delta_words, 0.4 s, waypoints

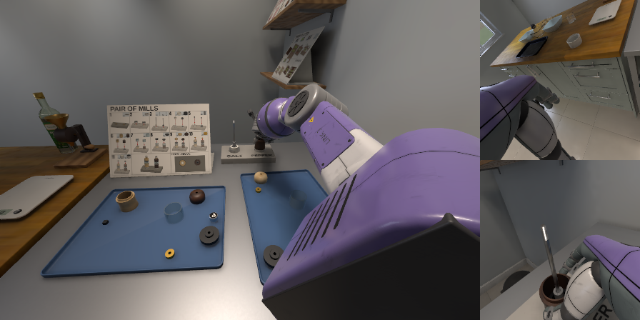R 101 357 787, -34 76 56, 86 0 52, 34, tips 15 14 124, 15 81 125, 7 45 63, -10 43 56. L -500 207 -328, 0 100 0, 78 0 -62, 96, tips 15 12 123, 21 -106 124, 4 -106 125, -13 -107 122. Base. Head -52 31. Camera 1343, 0 51 86, 100 0 0

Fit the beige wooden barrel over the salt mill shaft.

R right 6 up 13 near 9 tipaway 0 open 12t500491500i500508500m500498507r500499504 L right 0 tipaway 0 B500500500 E500500
